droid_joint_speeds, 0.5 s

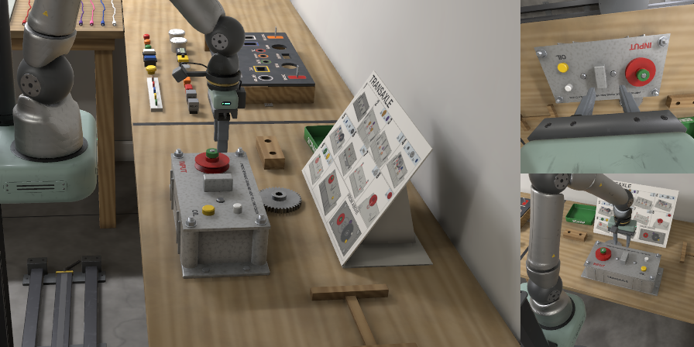R joints 31 10 6 123 -2 47 -24, 395 -170 201, 0 0 -100, 0 100 0, 44. Torso joints 575. Camera 173 -1766 957, 17 87 -46, 99 -16 6

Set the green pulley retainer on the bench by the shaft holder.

[-0.29, 0.01, 0.12, 0.26, -0.04, -0.26, 0.44, 0.60, 0.000]
